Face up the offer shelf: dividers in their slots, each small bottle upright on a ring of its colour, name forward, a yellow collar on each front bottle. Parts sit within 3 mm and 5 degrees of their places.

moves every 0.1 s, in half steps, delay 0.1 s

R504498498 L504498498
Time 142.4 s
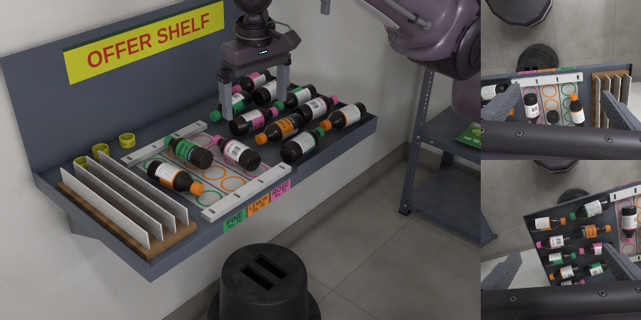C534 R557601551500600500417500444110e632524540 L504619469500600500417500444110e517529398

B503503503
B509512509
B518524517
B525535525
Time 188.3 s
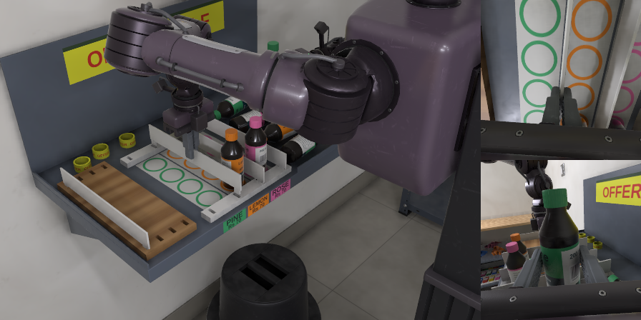C534 R516643557414501450450500586048e637595565 L468674512500600499571501571003e460576444

hold
hold
L499498498
hold
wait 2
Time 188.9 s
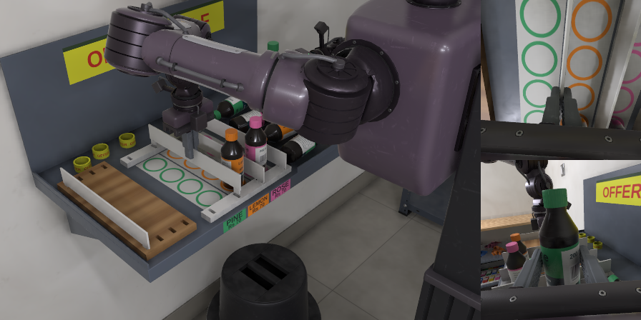C534 R516643557414501450450500586048e637595565 L468674513500600499571501571003e460576444

L500502496
L500504496
L500510496
L500516496
L500516496
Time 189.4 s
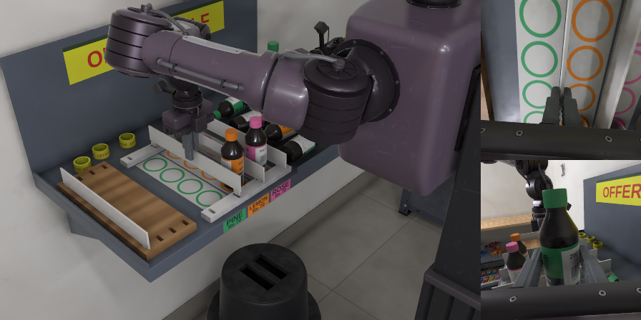C534 R516643557414501450450500586048e637595565 L468675512500600499571500571003e460577444

L499512498
L501506497
L501502497
hold
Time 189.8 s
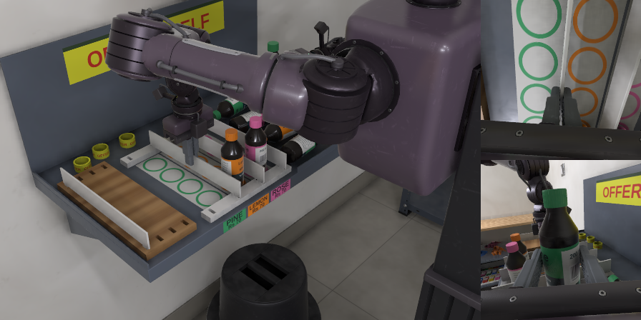C534 R516643557414501450450500586048e637595565 L468678512500600499571501571003e460579445

L501502497
hold
hold
L500502496499500498515
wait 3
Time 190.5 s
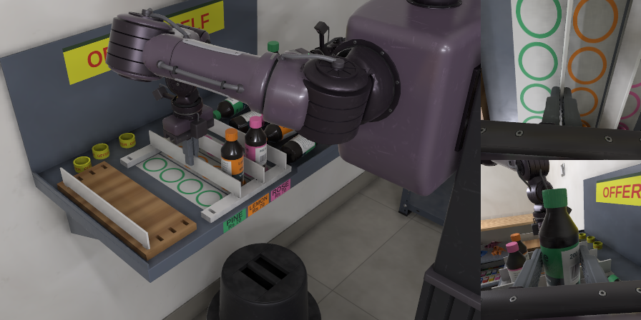C534 R516643557414501450450500586048e637595565 L468678512500600499571500571008e460579445

hold
hold
L501492497
L501482497
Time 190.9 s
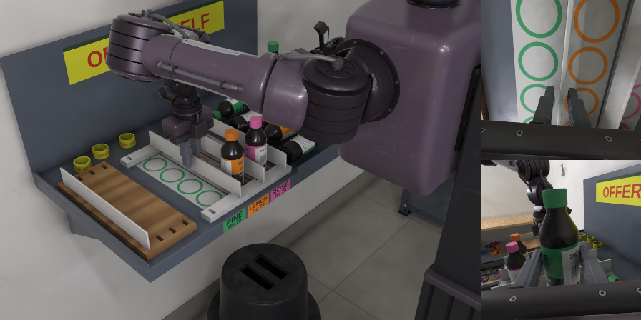C534 R516643557414501450450500586048e637595565 L468678512501600499571500571018e460579445

L500458496
L499428494
L490412483e505442478
L471412463e503434461
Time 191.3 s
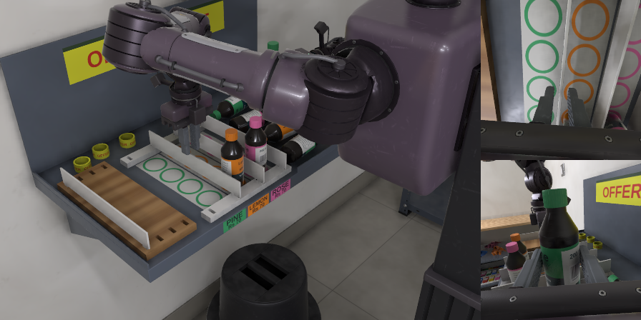C534 R516643557414501450450500586048e637595565 L468667512501600499571500571018e460575443

L456434439501500502500e496452440
L440466420
L430488409
L427496408
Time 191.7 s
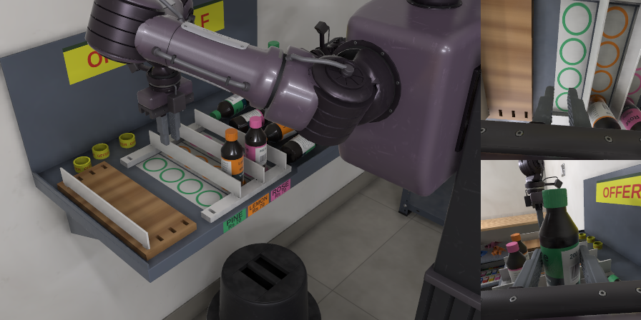C534 R516643557414501450450500586048e637595565 L457655498500600500571500571018e459564429

L430500409
L430500409
L434498412e503506437
L435498414e506504444
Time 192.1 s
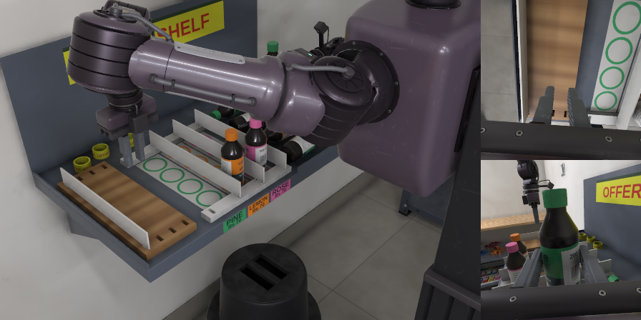C534 R516643557414501450450500586048e637595565 L441655478500600500571500571018e457566410

L448498432
L469498457
L486498480
hold
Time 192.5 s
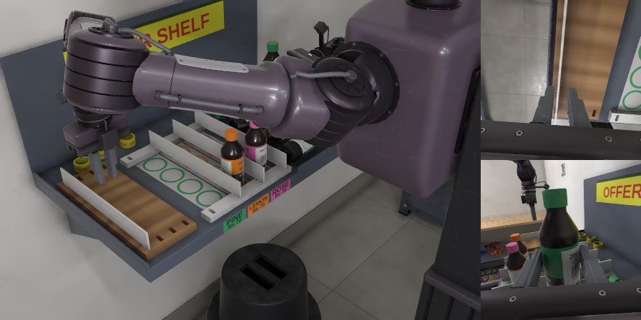C534 R516643557414501450450500586048e637595565 L431655465500600500571500571018e459568400

hold
hold
hold
hold
hold
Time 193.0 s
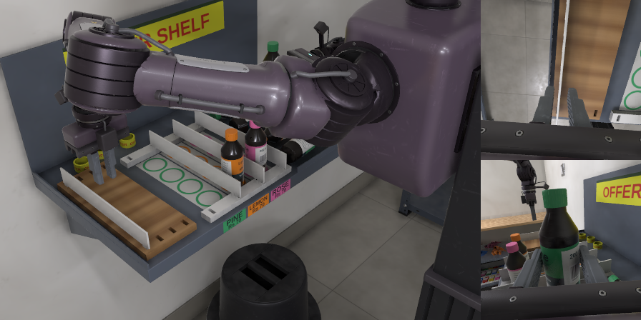C534 R516643557414501450450500586048e637595565 L431655465500600499571500571018e459568399

hold
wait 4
L500508500
L497520504
L490540511
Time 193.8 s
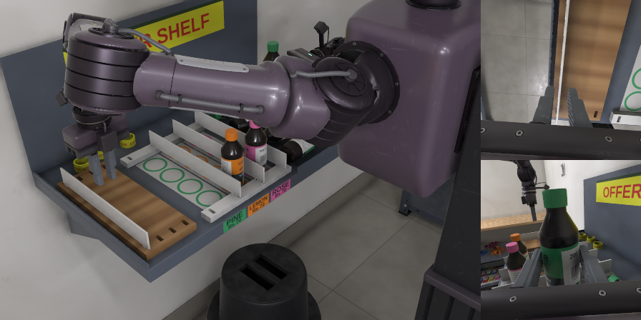C534 R516643557414501450450500586048e637595565 L430657466500600499571500571018e459568400

L484558517
L480566518
L480564518
L485556516e489532538
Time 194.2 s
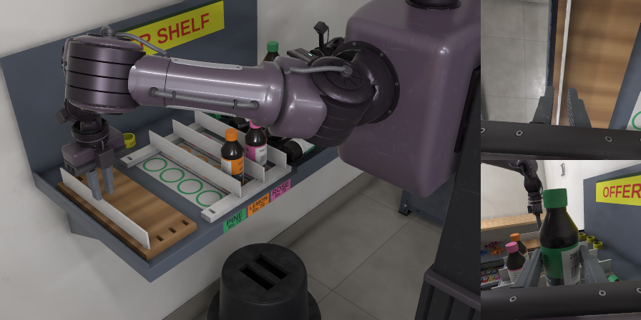C534 R516643557413501450450500587048e637595565 L426669470500600499571501571018e456572406

L490542511e492530526
L494520505
L498504501
hold
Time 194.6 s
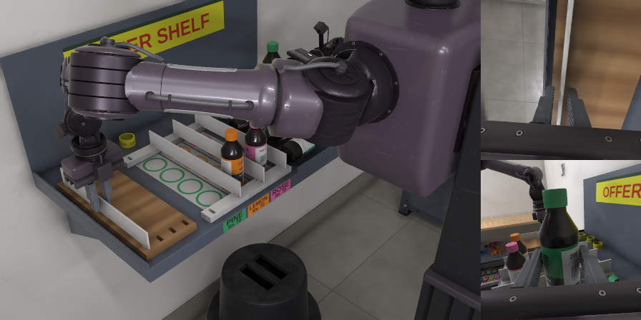C534 R516643557414501450450500586048e637595565 L424677472500600499571500571018e455577411

L504498498500500500482
L502500499
hold
hold
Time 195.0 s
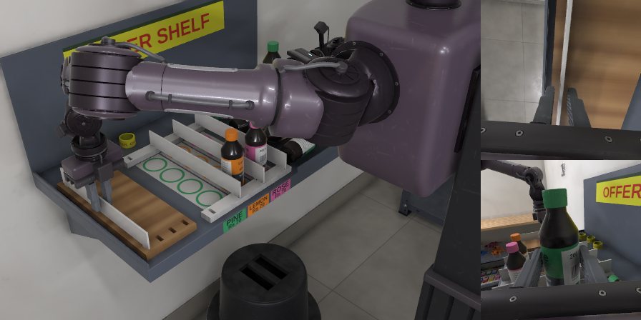C534 R516643557414501450450500586048e637595565 L424678472500600499571500571010e455577412

hold
hold
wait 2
L501488497
L501478497
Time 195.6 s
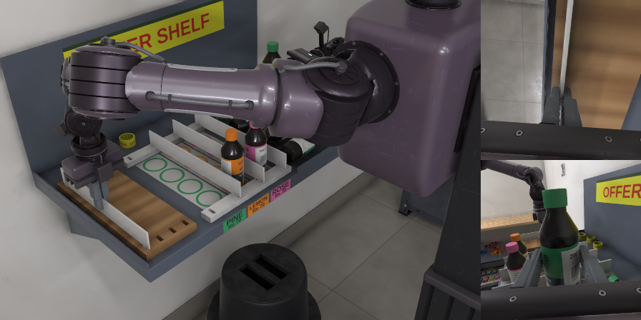C534 R516643557414501450450500586048e637595565 L424677472500600499571501571003e455577412

L504474498
L509476505
L529474524
L555470545
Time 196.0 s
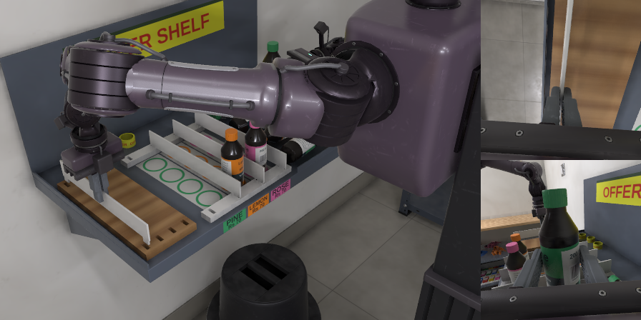C534 R516643557414501450450500586048e637595565 L425672473500600499571500571003e455576411

L580464566
L597464578e504480556
L600474581e506484568
L591486574e508494574
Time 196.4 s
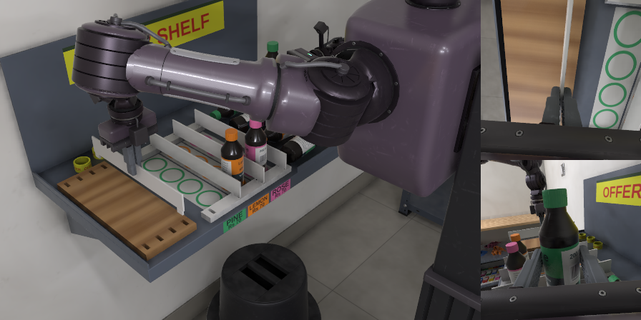C534 R516643557414501450450500586048e637595565 L443665489500600499571501571003e456572418

L564496551e507498552
L534504526
L512524507501500497500
L504542498
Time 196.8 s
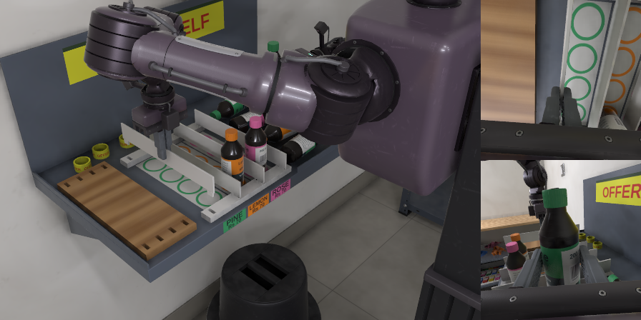C534 R516643558414501450450500586048e637595565 L455665499500600499571501571003e457571429

L498540496
L499528498
L501514497
hold
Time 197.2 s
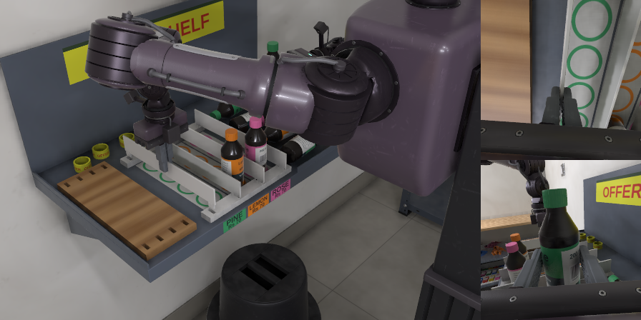C534 R516643557414501450450500586048e637595565 L455674499501600499571500571003e456575431

hold
hold
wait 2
L501500497
L501504497
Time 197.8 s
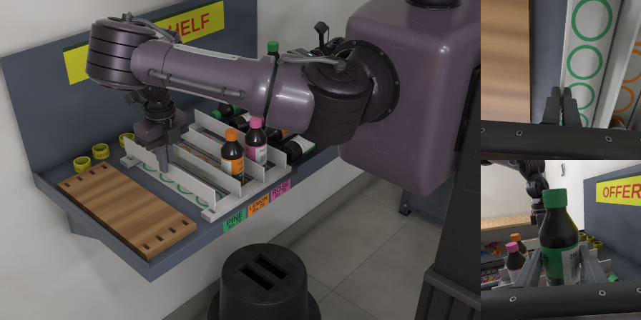C534 R516643557414501450450500586048e637595565 L455674499501600499571500571003e456576431

L499512498
L499516498
L500516496
L501514497
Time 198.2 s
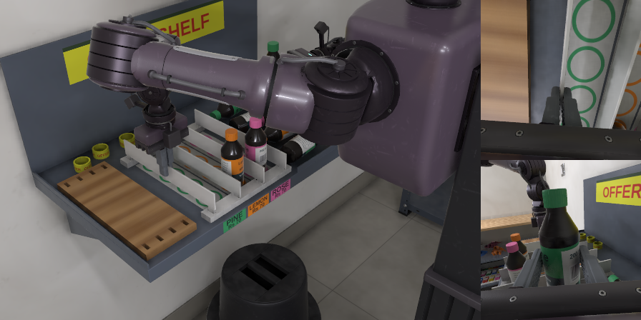C534 R516643557414501450450500586048e637595565 L455677499501600499571500571003e456577432

L501506497
hold
L501500497
L501502497
hold
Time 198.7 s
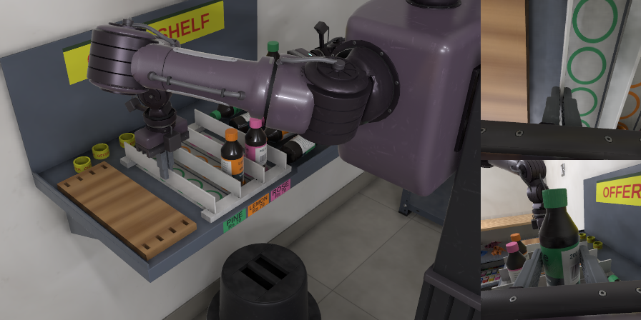C534 R516643557414501450450500586048e637595565 L455678499501600499571500571003e456578432

hold
L501502497500500500515
hold
hold
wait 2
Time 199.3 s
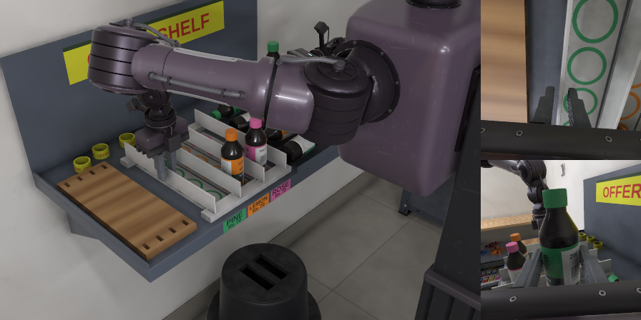C534 R516643557414501450450500586048e637595565 L455678499501600499571500571018e456578432

hold
L502492495
L500482496
L501458497500498500500
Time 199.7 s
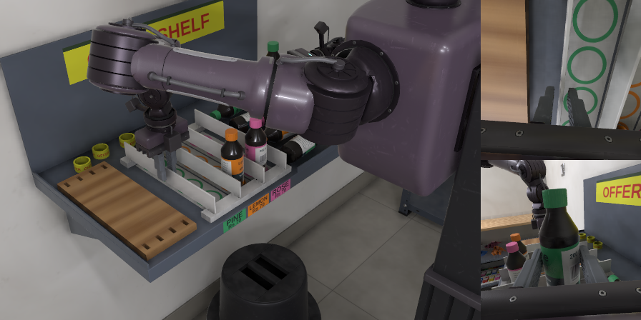C534 R516643557414501450450500586048e637595565 L455678499501600499571500571018e456578432

L502428499500496500500
L506406499500492500524e511446495
L517396499500486500500e518430496
L539404499500482500500e522430500
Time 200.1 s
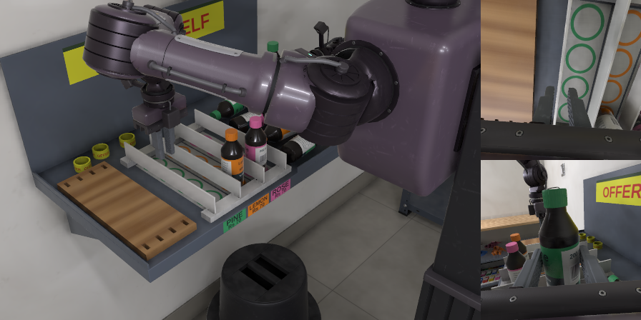C534 R516643557414501450450500586048e637595565 L456661499500600499567500574018e457570429

L570422502500480500500e525436506
L590448504500480500500e525450515
L597476505500480500500e516478524
L600494505500480500500e515484531
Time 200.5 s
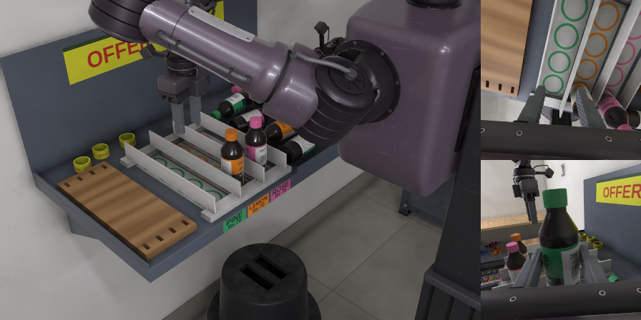C534 R516643557414501450450500586048e637595565 L472646500500600500555500583042e462556429

L595500504500480500500e519480535
L576500501500484500500e516486530
L548500499500490500500
L522498500501494497500
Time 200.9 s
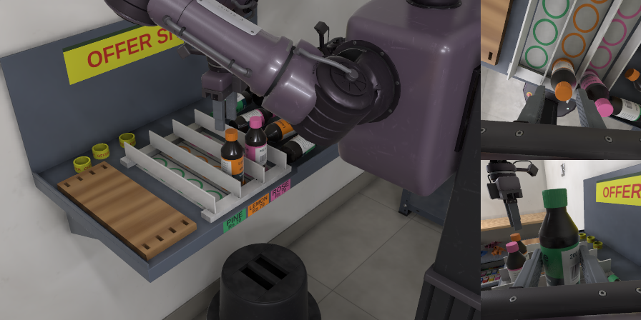C534 R516643557414501450450500586048e637595565 L490646502499600499544501590042e466552435

L505500497
hold
hold
hold
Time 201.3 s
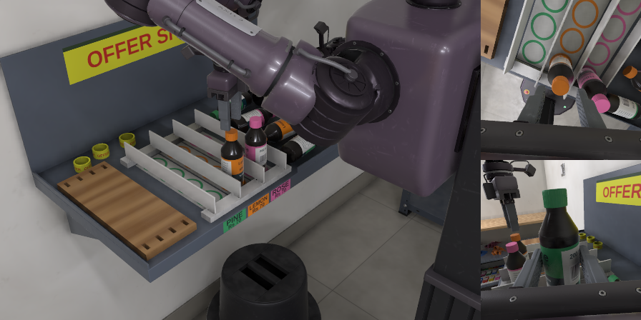C534 R516643557414501450450500586048e637595565 L492646502500600500542500591042e466553436

L503504496
L501512497
L500528496
L498540496
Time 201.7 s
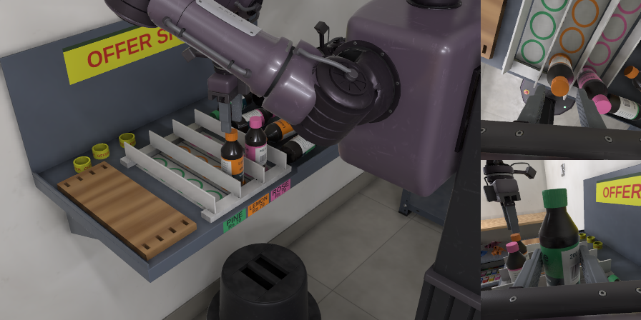C534 R516643557414501450450500586048e637595565 L492648502500600500542500591042e466553436

L500536496
L501526497
L501512497
L500502496
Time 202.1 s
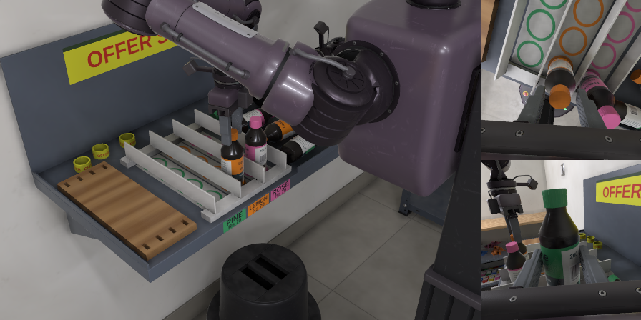C534 R516643557414501450450500586048e637595565 L492656502500600499542500591042e464557439

hold
L500500496501500502478
hold
L499500498500500500500
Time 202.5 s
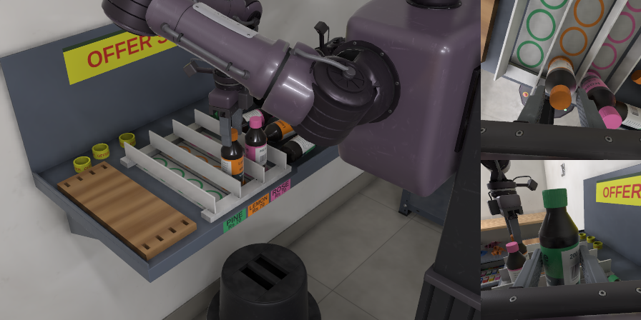C534 R516643557414501450450500586048e637595565 L492656502500600500542500591042e464558439

hold
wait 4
L501500497500500500490
L501498497
L500490496
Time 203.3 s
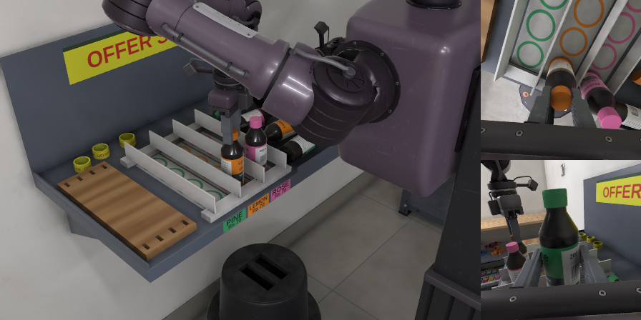C534 R516643557414501450450500586048e637595565 L492656502500600499542501591026e464558439

L500474496
L501442497500504500500
L501414497500510500500e517456481
L501404497500518500500e523446478
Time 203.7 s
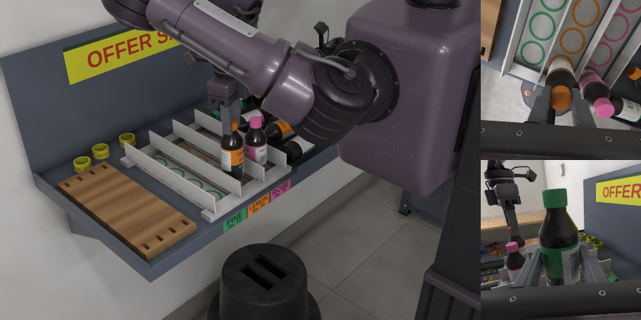C534 R516643557414501450450500586048e637595565 L492647502500600499544501590026e465555437

L503414496500528500500e533440480
L501448497500534500500e528456489
L499488498500536500500e513482500
L499530498500536500500e499506512
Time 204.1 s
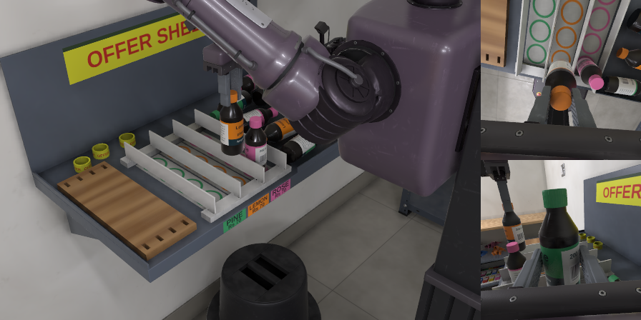C534 R516643557414501450450500586048e637595565 L492633502500600499563501578026e471543433

L501562497502532499500e485530520
L500578496502522499500e480542527
L500574496500512500500
L503552496500506500500
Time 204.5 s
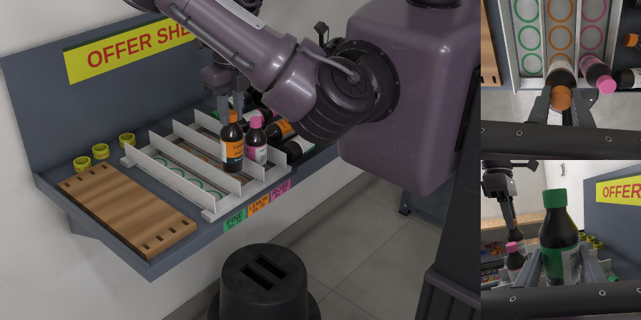C534 R516643557414501450450500586048e637595565 L492647502500600499578500563026e469548436

L503528496
L500510496
L500500496
hold
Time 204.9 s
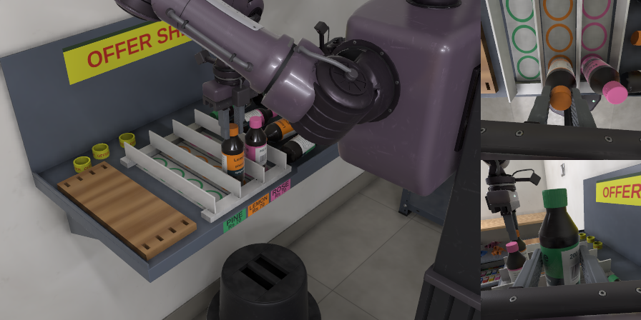C534 R516643557414501450450500586048e637595565 L492653502500600499579500562026e467552439

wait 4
L498498496
hold
L500498496
hold
hold
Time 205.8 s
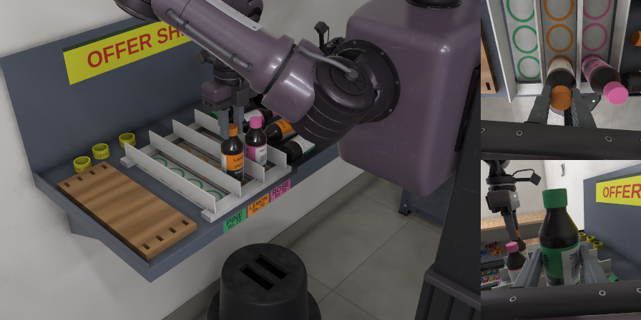C534 R516643557414501450450500586048e637595565 L492653502500600499579500562026e467552439

L501500497
L500502496
L500508496
L500512496
L501508497
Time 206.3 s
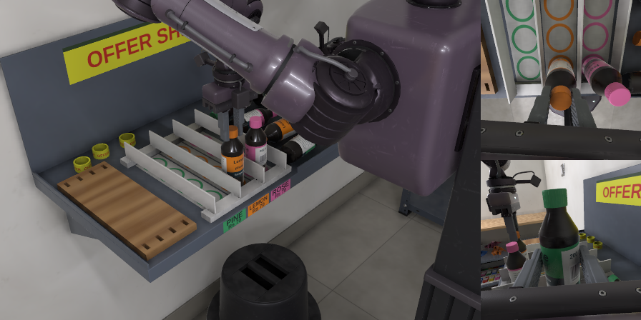C534 R516643557414501450450500586048e637595565 L492655502500600499579500562026e467553439

L501504497500500500516
L501502497
hold
hold
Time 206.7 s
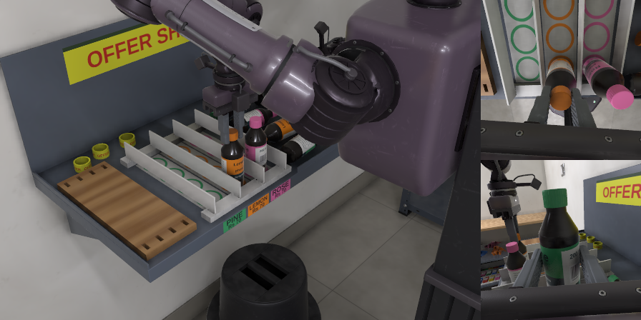C534 R516643557414501450450500586048e637595565 L492656502500600499579501562030e467553440

hold
hold
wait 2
L501486497
L501472497
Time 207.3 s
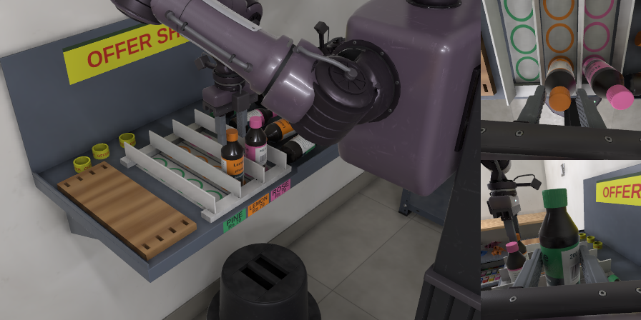C534 R516643557414501450450500586048e637595565 L492656502500600499579500562042e467554440

L500458496500502500500
L501452497500506500500
L511464508500514500500
L523486520500520500500
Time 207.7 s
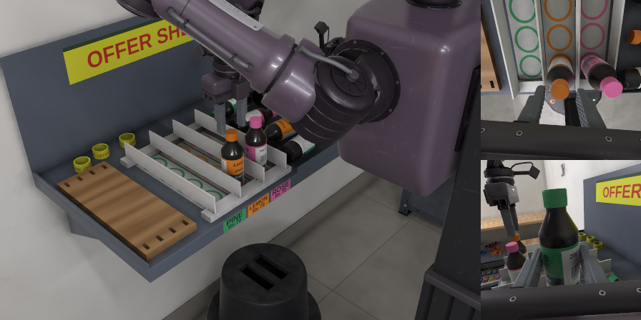C534 R516643557414501450450500586048e637595565 L492648502500600499580500560042e468550437

L544498541500524500500e529490552
L561500558500524500500
L551498551500516500500
L532500529502508499500
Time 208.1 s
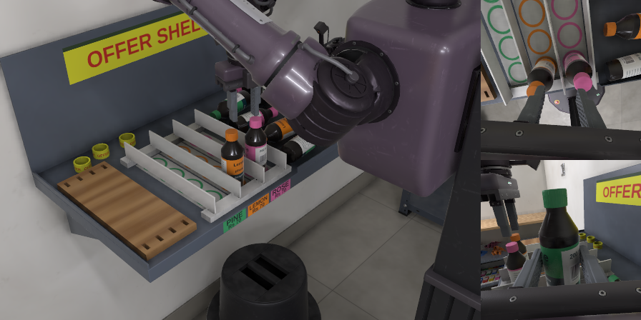C534 R516643557414501450450500586048e637595565 L501646511500600499589500546042e474548447

L512498507
L503498496
L499498494500500500500
L501500497
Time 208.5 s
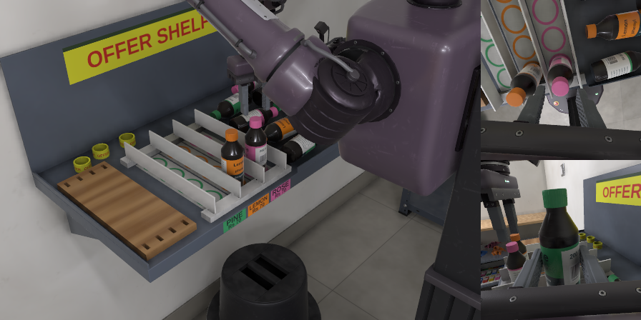C534 R516643557414501450450500586048e637595565 L505646515500600500591500542042e476548451

hold
hold
hold
L499504494
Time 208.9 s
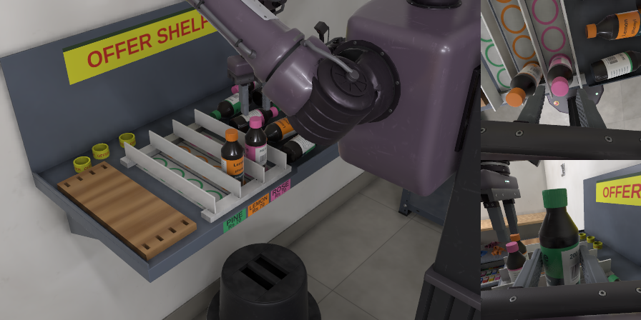C534 R516643558414501450450500586048e637595565 L505646516500600499591500542042e477548452

L499514494
L499528494
L500538496
L501536497
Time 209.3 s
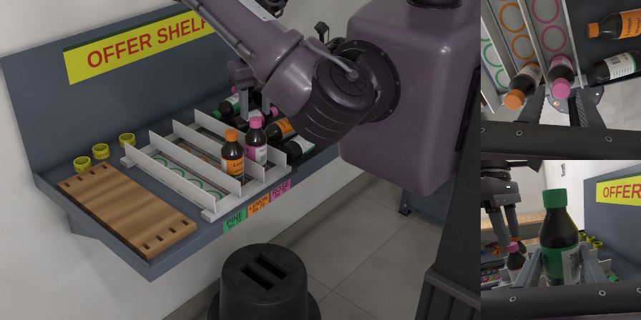C534 R516643557414501450450500586048e637595565 L505650515500600499591500542042e476550452

L501526497
L500512496
hold
L501498497
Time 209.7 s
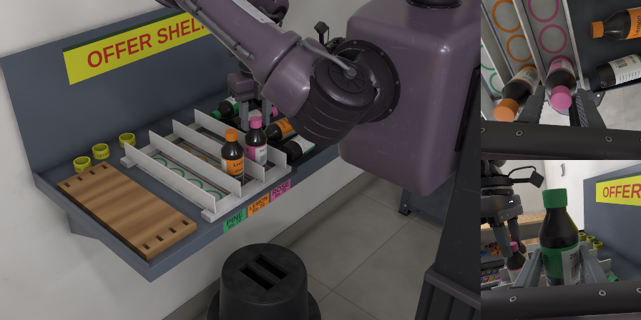C534 R516643557414501450450500586048e637595565 L505656515500600499591500542042e475553454

L501498497500500500478
L501500497
hold
hold
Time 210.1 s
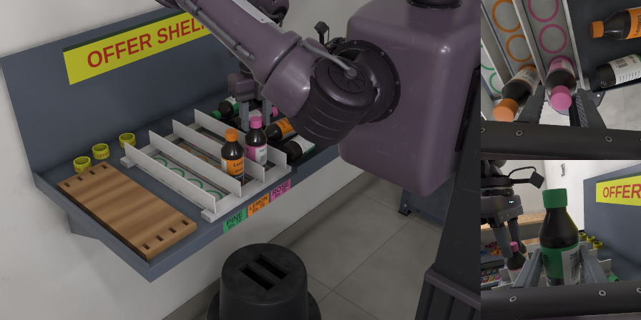C534 R516643557414501450450500586048e637595565 L505656515500600499591500542042e475553455

hold
hold
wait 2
L501488497500500500490
L501472497
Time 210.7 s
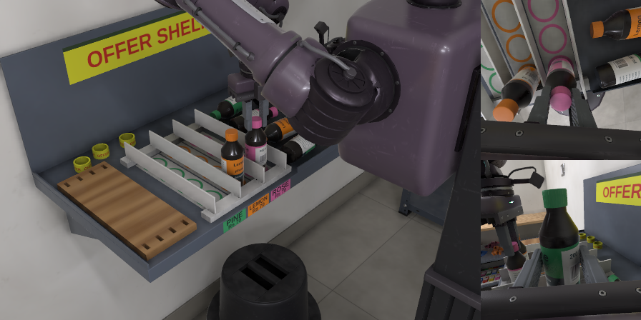C534 R516643557414501450450500586048e637595565 L505656515500600499591500542026e475553455

L499442498503498501500
L500414496503494501500e512458474
L500404496500476500500e515458475
L501414497500454500500e512472483
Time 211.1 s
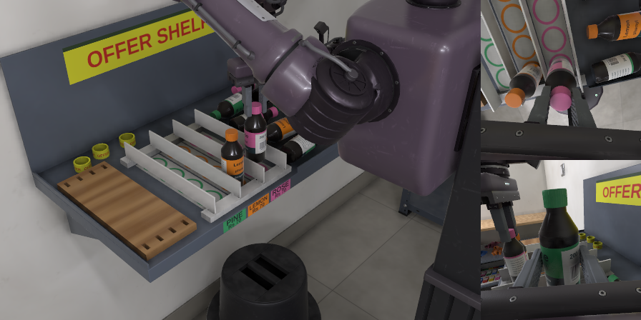C534 R516643557414501450450500586048e637595565 L505644515500600500590500544026e476547450

L499444498500432500500e505490491
L499474498500418500500e507492497
L501492497500412500500e504498503
L501496497500410500500e498504505
